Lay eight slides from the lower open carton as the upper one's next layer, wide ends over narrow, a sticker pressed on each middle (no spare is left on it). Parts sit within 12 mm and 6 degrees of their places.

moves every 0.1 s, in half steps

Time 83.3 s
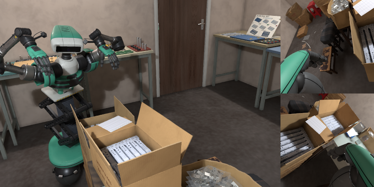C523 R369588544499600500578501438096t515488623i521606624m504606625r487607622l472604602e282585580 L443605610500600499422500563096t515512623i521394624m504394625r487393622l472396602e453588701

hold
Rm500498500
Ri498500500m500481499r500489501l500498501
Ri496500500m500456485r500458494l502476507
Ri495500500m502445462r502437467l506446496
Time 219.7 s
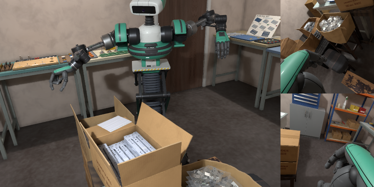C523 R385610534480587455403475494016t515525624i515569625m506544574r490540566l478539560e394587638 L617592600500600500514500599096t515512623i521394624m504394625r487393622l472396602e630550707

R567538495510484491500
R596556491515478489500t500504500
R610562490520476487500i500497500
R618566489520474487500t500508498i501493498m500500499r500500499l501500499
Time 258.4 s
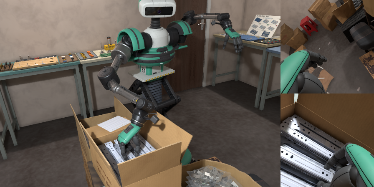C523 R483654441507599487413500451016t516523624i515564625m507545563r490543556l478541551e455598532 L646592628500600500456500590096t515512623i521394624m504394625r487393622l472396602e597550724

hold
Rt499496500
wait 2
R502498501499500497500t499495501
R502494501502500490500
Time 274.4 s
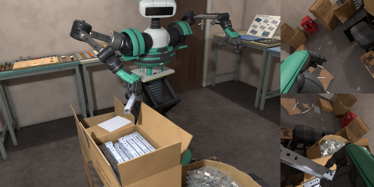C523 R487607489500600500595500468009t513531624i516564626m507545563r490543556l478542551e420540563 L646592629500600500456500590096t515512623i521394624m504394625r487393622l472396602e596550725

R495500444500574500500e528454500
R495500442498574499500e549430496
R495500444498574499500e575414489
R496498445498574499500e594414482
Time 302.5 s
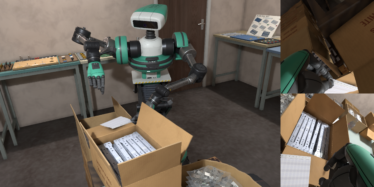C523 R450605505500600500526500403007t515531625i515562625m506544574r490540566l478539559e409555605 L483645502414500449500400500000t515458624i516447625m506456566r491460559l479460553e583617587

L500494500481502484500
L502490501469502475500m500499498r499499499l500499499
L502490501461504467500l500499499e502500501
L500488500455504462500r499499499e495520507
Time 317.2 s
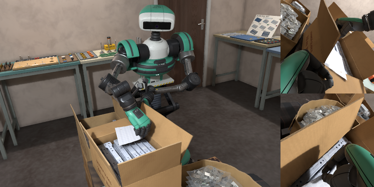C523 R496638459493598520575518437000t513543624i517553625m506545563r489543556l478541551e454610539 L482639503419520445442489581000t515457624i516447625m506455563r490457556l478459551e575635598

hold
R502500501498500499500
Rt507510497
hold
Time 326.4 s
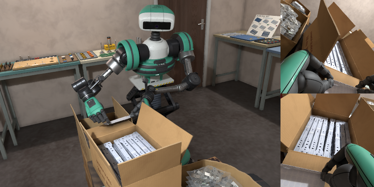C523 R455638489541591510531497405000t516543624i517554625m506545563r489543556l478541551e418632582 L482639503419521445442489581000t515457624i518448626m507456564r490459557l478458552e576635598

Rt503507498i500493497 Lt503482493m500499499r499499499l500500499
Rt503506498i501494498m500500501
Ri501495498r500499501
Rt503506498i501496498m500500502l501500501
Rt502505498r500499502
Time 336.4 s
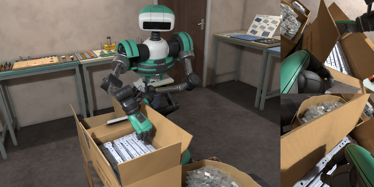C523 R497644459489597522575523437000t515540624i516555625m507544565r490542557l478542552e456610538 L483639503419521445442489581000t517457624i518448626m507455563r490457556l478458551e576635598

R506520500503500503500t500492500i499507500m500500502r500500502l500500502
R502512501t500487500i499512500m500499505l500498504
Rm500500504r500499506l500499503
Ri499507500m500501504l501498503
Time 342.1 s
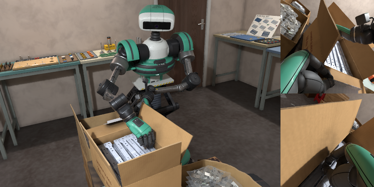C523 R500649455513599502576491436000t519559616i522566626m507544573r490541566l478539560e448621545 L482639503419521445442489581000t517457624i518448626m507455563r490457556l478458551e576635598

R499514502469500464500 L500500500
R501512503472500467500
R502510501477500471500
R502508501483500478500
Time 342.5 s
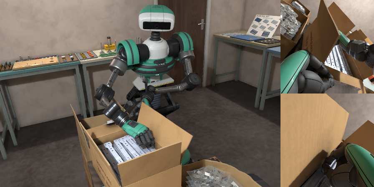C523 R501651455536592483571461441000t519559616i522567627m507544573r490541566l478539560e442631554 L482639503419521445442489581000t517457624i518448626m507455563r490457556l478458551e576635598

R500506500490500487500
hold
hold
hold
hold
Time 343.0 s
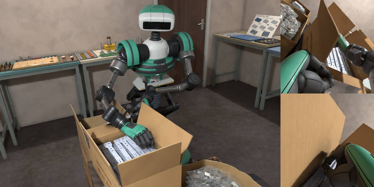C523 R502651455542588479568454443000t519559616i522567627m507544573r490541566l478539560e442633556 L482639503419520445442489581000t517457624i518448626m507455563r490457556l478458551e576635598

hold
Rt498495502
hold
Rt499495502
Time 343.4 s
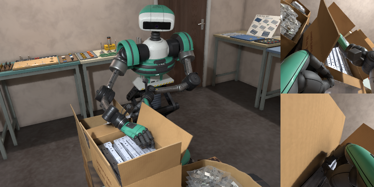C523 R502651455542588479568454443000t519556617i522566627m507544573r490541566l478539560e442633556 L482639503419520445442489581000t517457624i518448626m507455563r490457556l478458551e576635598

Ri500498499
hold
hold
hold
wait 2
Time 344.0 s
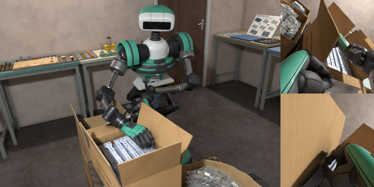C523 R502651455542588479568454443000t519556617i522566626m507544573r490541566l478539560e442633556 L482639503419520445442489581000t517457624i518448626m507455563r490457556l478458551e576635598

Rt500498501
R500504500
hold
Rt500499501
hold
Rt499499501
Rt499498501
R502504501t499497502
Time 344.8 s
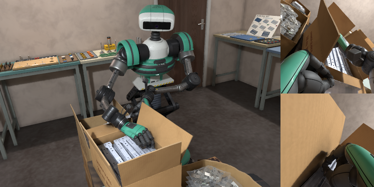C523 R502651455542588479568454443000t519556617i522566626m507544573r490541566l478539560e442633556 L482639504419520445442489581000t517457624i518448626m507455563r490457556l478458551e576635598

Rt498496502
Rt498495502
R500506500t499494502
hold
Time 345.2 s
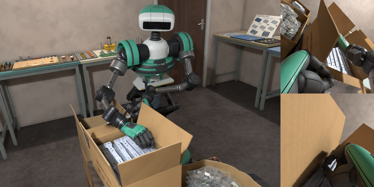C523 R502651455542588478568454443000t518556617i522566626m507544573r490541566l478539560e442633556 L482639504419520445442489581000t517457624i518448626m507455563r490457556l478458551e576635598

hold
Rt500497501
Rt501499501i500502500
Rt501500500i499503500
Rt501503499
Rt501503499i499504500
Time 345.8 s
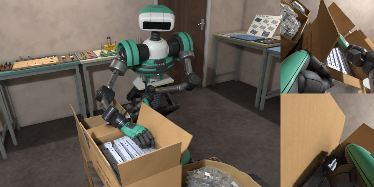C523 R501652455542588479568454443000t519556616i521569626m507544573r490541566l478539560e442633556 L482639504419520445442489581000t517457624i518448626m507455563r490457556l478458551e576635598

Ri500504500
Rt500500501i500504500
Rt499498502i501504501
Rt499496502i502504500
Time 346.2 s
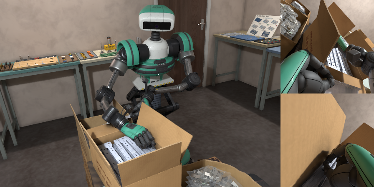C523 R501652455541588479568454443000t520559616i521573626m507544573r490541566l478539560e442633556 L482639503419521445442489581000t517457624i518448626m507455563r490457556l478458551e576635598

Rt498494503
Ri501504500
Rt497494502i500504500
hold
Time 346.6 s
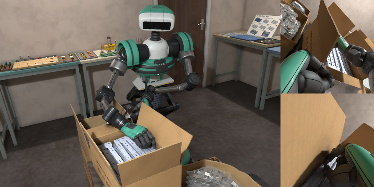C523 R501652455542588479568454443000t519558616i523575626m507544573r490541566l478539560e442633556 L482639503419520445442489581000t517457624i518448626m507455563r490457556l478458551e576635598

Rt497494502i499504500
Rt498495502i499504500
Rt499497502
R502498501t500499501i500504500
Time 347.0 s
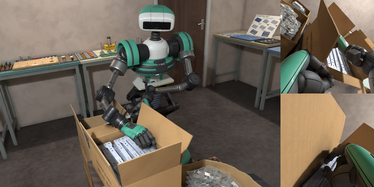C523 R502652455542588479568454443000t518556616i521579626m507544573r490541566l478539560e442633556 L482639503419520445442489581000t517457624i518448626m507455563r490457556l478458551e576635598

R502496501t502500501i502503500
Rt502501501
R504498500t503501501
R504502500500500500500t501500501
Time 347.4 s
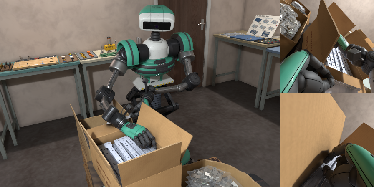C523 R501652455541589479568455443000t520557617i522579626m507544573r490541566l478539560e442633556 L482639503419521445442489581000t517457624i518448626m507455563r490457556l478458551e576635598

R504506501t499496502i501501500
R504508501t497493503i501501500
R504510501t496494503i501500501
Rt495494503i501499501
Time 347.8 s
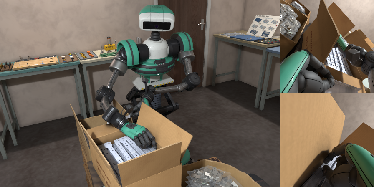C523 R502652455542588478568454442000t520557617i522579626m507544573r490541566l478539560e442633556 L482639504419520445442489581000t517457624i518448626m507455563r490457556l478458551e576635598

hold
Rt495494502i502502500
Rt495494503
Rt496494503
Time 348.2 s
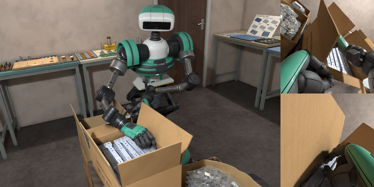C523 R502652455542588478567454442000t518557616i522579627m507544573r490541566l478539560e442634557 L482639504419521445442489581000t517457624i518448626m507455563r490457556l478458551e576635598

Rt497493503
Rt498493503i501502500
R504512500t499493504
Rt499492504i501503500
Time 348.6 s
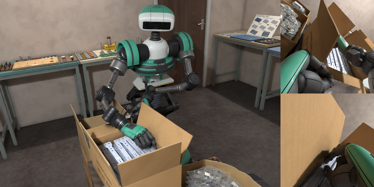C523 R501652455542588478567454442000t518557616i522579627m507544573r490541566l478539560e442634557 L482639504419520445442489581000t517457624i518448626m507455563r490457556l478458551e576635598

R504512501
Rt499492504i502503500
hold
Rt499492504
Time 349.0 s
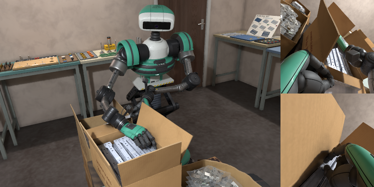C523 R501652455542588478567454443000t519558615i523580627m507544573r490541566l478539560e442634557 L482639504419521445442489581000t517457624i518448626m507455563r490457556l478458551e576635598

R506500500i501503500
R506484500503500503500
R503468499509498510500
R494460498516498519500t499495503
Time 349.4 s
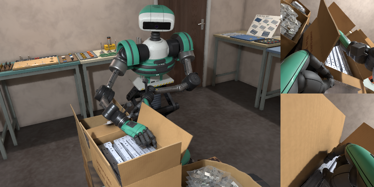C523 R501649455538591483570460441000t518551619i523581627m507544573r490541566l478539560e442632555 L482639503419521445442489581000t517457624i518448626m507455563r490457556l478458551e576635598

R489458496519500523500t500499501i501503500
R486464497517500522500t500501500i500501500
R490476498513500516500t500502499i498500499
Rt500502499i498501499
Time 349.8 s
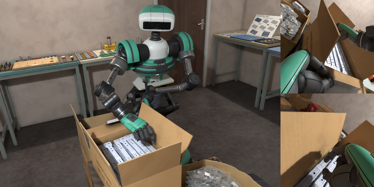C523 R499643454525597493574476437000t517551619i522582626m507544573r490541566l478539560e443623548 L483639503419520445442489581000t517457624i518448626m507455563r490457556l478458551e576635598

R498498499
Ri499500500
Rt500497501i499500500m500499502
R487488510502502501500t498479506i494495500
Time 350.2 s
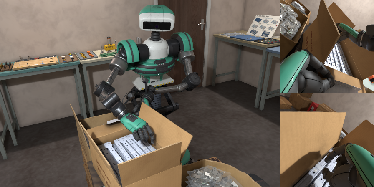C523 R498643454525597493574477437000t517551620i521583626m507544574r490541566l478539560e443623548 L482639503419520445442489581000t517457624i518448626m507455563r490457556l478458551e576635598

R464476526504506500500i494489499
R440462543510510497500t498484504i496489500e436488530 Lt504481492
R426454554512512496500i499488500e424480538
R420454559515516495500i500489500
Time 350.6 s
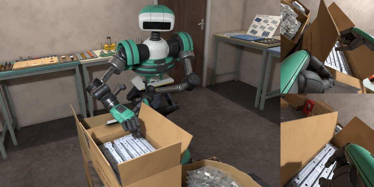C523 R485635464526597497568480430010t515532625i515570626m507543574r490541566l478539560e432620554 L482639503419521445442489581000t517457624i518448626m507455563r490457556l478458551e576635598

R419460562517518494500t500503499i500498499m500500499
R423466564520518493500t500507498i500496499m500500497r500500497l501500497
R424472564520518493500t500500499i500499500m499500500r500500501l501500500
R424478564521518491500t500502499i500494499m499500500r501500500l501500500
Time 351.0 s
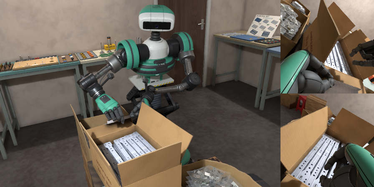C523 R470628478531595506557486419004t515535623i515565625m506543573r490540565l479539558e417616566 L482639503419521445442489581000t517457624i518448626m507455563r490457556l478458551e576635598

R424480566521518491500t500503499i500493499m500500497r500500498l500501498
R431490559518516492500i501494499m500500497l501500497
R447504546516514493500m500500497l501500497
R467512528510508496500t500494502i500503502m500500502r500500502l500500502
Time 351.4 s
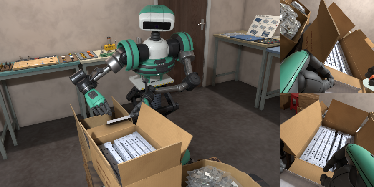C523 R457627489538592512546492412000t515538623i516559624m506543570r490540562l479539556e414622577 L482639503419521445442489581000t517457624i518448626m507455563r490457556l478458551e576635598

R485508511r500500502l500500502
Ri499503501r500500502
R500500500502500501500m500500502r500500502l500500502
Rt500499500m500500502
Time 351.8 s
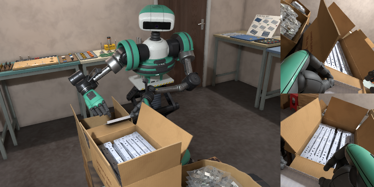C523 R456628490538592513546494411006t515532625i516562626m506543573r490540565l479539559e414623578 L482639503419521445442489581000t517457624i518448626m507455563r490457556l478458551e576635598

hold
R501514503502500501500
R505536504506500502500
R509546506
